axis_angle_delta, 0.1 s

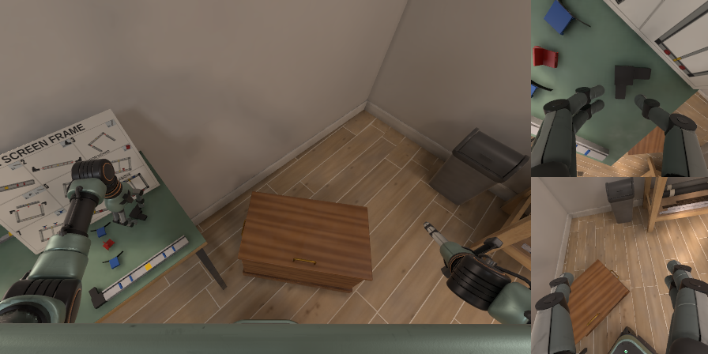R 336 -484 153, 50 -46 -73, -77 -63 -13, 126, tips 0 -75 146, 12 74 147, -12 74 147. L 489 427 47, 3 -1 -100, 96 -29 3, 42, tips 0 30 145, 12 -29 147, -12 -29 147. Base. Head 0 56. Camera 123 0 801, 56 0 -83, 0 -100 0

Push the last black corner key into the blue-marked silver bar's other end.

right position: 0.0 0.0 0.0; thumb: 0.0 0.0 0.0; index: 0.0 0.0 0.0; middle: 0.0 0.0 0.0
left position: 0.1 0.0 -0.2; rotation: 0.45 -0.58 -0.67 0.1; gripper: 4.1; thumb: 0.0 -0.2 0.0; index: 0.0 0.2 0.0; middle: 0.0 0.2 0.0
